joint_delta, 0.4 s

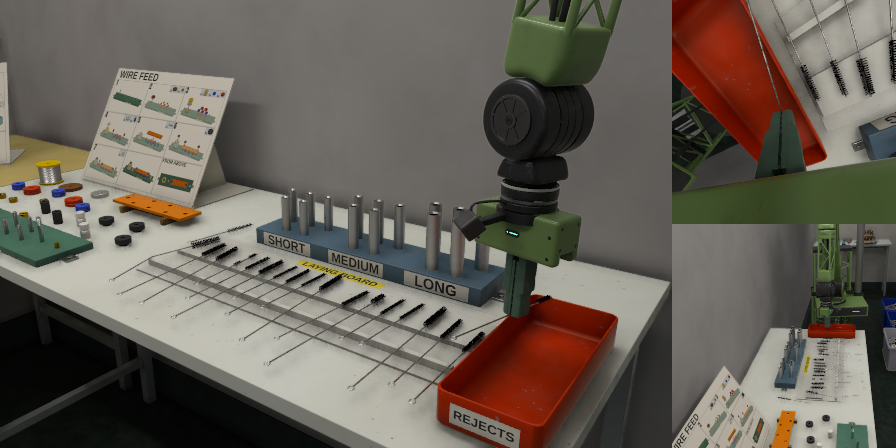R joints 12 28 143 15 10 -93, 535 -90 842, 0 4 -100, 92 -40 -1, 0. Torso joints 562. Base. Camera 401 610 1206, 45 -83 -33, -88 -47 -1

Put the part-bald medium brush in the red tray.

R499505528611469246499 B500500500
